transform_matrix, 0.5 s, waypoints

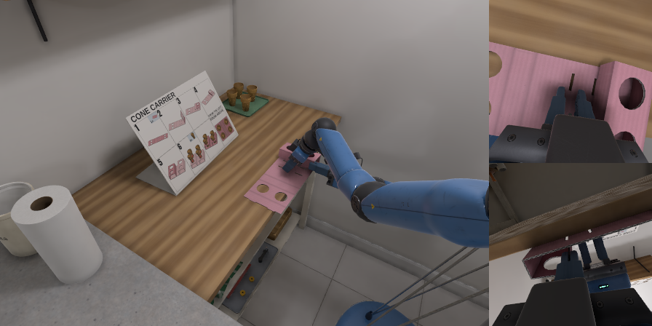R 544 -187 890, 99 13 -1, -13 98 14, 2. L 617 -136 880, 45 7 -89, 16 -99 0, 20. Base. Camera 193 610 1591, 50 -58 -64, -76 -65 0
right matrix: -0.024 -0.129 0.991 0.544 0.140 0.981 0.131 -0.187 -0.990 0.142 -0.006 0.890; gripper: 0.002
left matrix: 0.877 0.163 0.452 0.617 0.146 -0.987 0.073 -0.136 0.458 0.002 -0.889 0.880; gripper: 0.020
base: 0.000 0.000 0.000

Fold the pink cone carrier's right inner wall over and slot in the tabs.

right matrix: 0.000 -0.136 0.991 0.546 0.006 0.991 0.136 -0.186 -1.000 0.006 0.001 0.883; gripper: 0.000
left matrix: 0.880 0.156 0.448 0.616 0.140 -0.988 0.069 -0.136 0.453 0.002 -0.891 0.876
